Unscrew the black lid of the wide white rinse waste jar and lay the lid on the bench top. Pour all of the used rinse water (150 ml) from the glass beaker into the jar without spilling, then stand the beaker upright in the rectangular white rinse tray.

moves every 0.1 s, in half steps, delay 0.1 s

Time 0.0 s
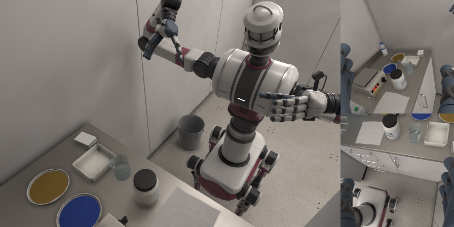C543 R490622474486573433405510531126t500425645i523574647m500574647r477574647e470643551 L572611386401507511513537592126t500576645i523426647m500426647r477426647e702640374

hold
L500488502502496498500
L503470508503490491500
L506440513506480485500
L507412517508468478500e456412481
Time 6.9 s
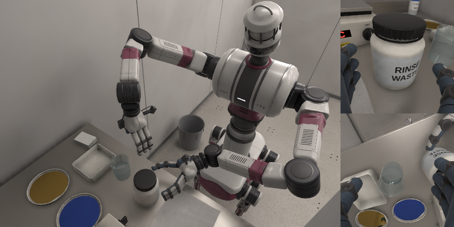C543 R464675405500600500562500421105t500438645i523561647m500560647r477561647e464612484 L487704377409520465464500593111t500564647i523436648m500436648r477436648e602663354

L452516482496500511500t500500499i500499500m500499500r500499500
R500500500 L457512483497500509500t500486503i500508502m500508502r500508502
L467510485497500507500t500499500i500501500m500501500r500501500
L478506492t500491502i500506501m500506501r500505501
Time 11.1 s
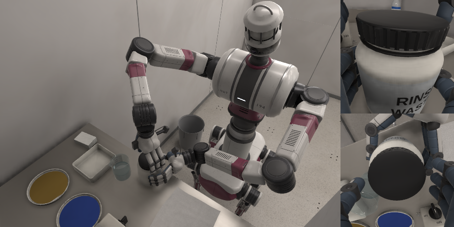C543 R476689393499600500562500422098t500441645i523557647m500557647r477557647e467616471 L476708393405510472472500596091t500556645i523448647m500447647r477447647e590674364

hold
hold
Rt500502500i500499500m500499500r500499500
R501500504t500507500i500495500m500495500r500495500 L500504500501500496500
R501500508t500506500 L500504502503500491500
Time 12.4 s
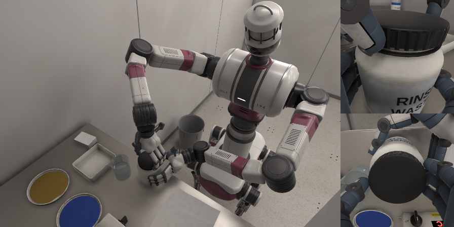C543 R476690394499600499583500444083t500449645i523546647m500549646r477546647e465619472 L476708394405514472472501596091t500556645i523448647m500447647r477447647e590672364

R500500500502400502500t500499500i500495500r500499500
R500498500500396502500i500495500
R500500498500396500500t500507500i500497500m500497500r500497500
R500500500500396500500t500522498i500492499m500490500r500490499e496510501
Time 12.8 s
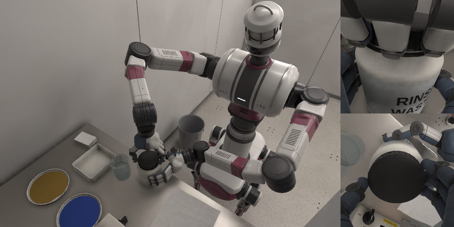C543 R476690394500600499597501523084t500448645i523541647m500550646r477544647e464622473 L476708394405514472472501596091t500556645i523448647m500447647r477447647e590672364

R500500500500398502500t500535494i500485498m500483499r500483498
R502500500500396502500t500538493i500481497m500482499r500482498
R498500498500394502500t500535493m500480499r500480498
R498500498500392502500
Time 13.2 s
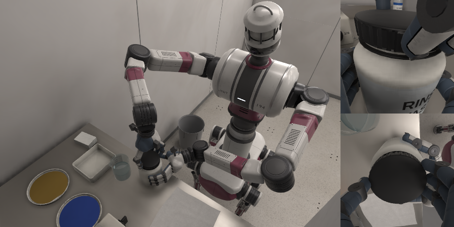C543 R476690394500600500557500582079t500452645i523542646m500549646r477543646e463625473 L476709394406514470470500595090t500556645i523449646m500449647r477448647e589673364

R498500500500392502500
R498498500500394502500 L502502502500504498500
R498498500500396502500e503488504 L502502500
R498500500500396500500
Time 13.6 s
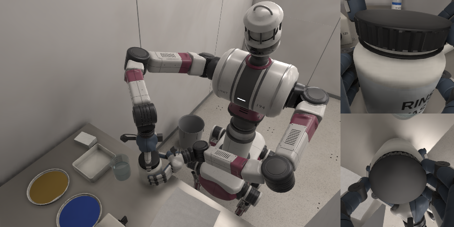C543 R476690394500600500483500598079t500452645i523542646m500549646r477543646e462627472 L476708394405514471471501596090t500556645i523449646m500449647r477448647e589672364

R500500500500396500500e502496498
R498500500500396502500
R498500500500396502500
R498500500500396502500e504490497
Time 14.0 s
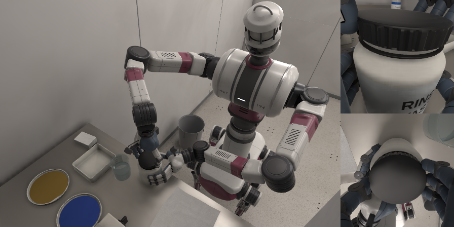C543 R476690394500600500419500559079t500452644i523541646m500548646r477543646e462626473 L476708394405514472472501596090t500556645i523449646m500449647r477448647e589672364

R498500500500396502500
R498498500500398502500
R496500501500398502500
R496500501500396502500e502494500
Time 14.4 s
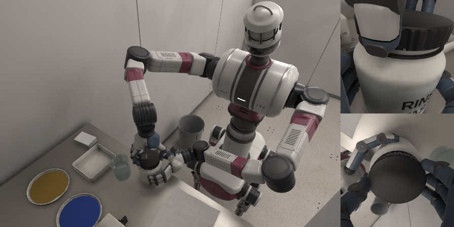C543 R476689394500600500401500487079t500452644i523541646m500548646r477542646e462626473 L476708394405514472472501596090t500556645i523449646m500449647r477448647e589672364

R498498500500396502500e504484501
R498498500500402502500
R498494500498424502500
R498490500498450502500
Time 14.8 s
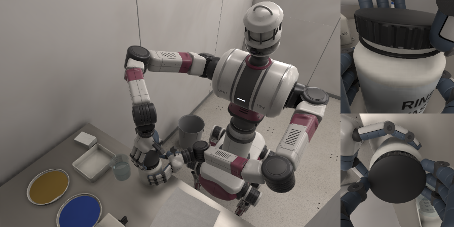C543 R476689394500600500434500425079t500452644i523541646m500548647r477542647e463626472 L476708394405514472472501596090t500556645i523449646m500449647r477448647e589672364

R498492498500474502500
R498492498
hold
R498494500
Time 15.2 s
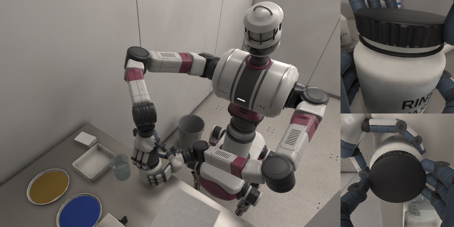C543 R476689394500600501448501414079t500452644i523541646m500548647r477542647e462627472 L476708394405514472472501596090t500556645i523449646m500449647r477448647e589672364

R498494500498496500500
R498494498498466500500
R498494498498434502500
R498494500498420502500e499500504
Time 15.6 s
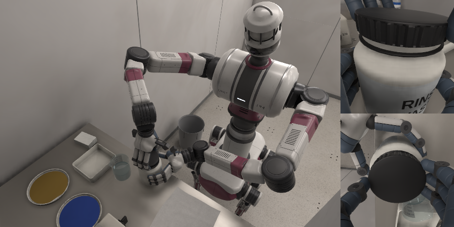C543 R476689394500600500463500407079t500452644i523541646m500548647r477542647e462627473 L476708394405514472472501596090t500556645i523449646m500449647r477448647e589672364

R500494500498422502500
R498494500500450502500
R498496498500480502500
hold
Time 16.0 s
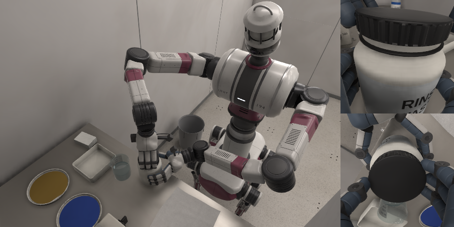C543 R476689394500600500507500400079t500452644i523541646m500548647r477542647e462628473 L476708394405514472472501596090t500556645i523449646m500449647r477448647e589671364

hold
R500500500500500500500
hold
hold
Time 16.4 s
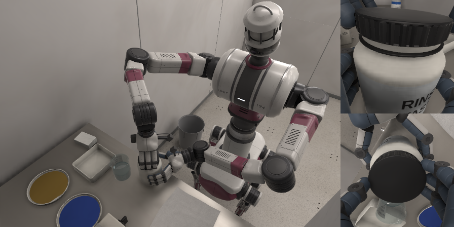C543 R476689394500600500509500400079t500452644i523541646m500548646r477542647e462628473 L476708394405515472472501596090t500556645i523449646m500448647r477448647e589672364

hold
R500500500500500500500
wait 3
Rt500534494i500483498m500482499r500482497
R498496498500502500500t500517499i500492499m500491500r500491499
R496492499500504502500t500499500i500500501m500501500r500500501
Rt500498500i500502500m500502500r500502500
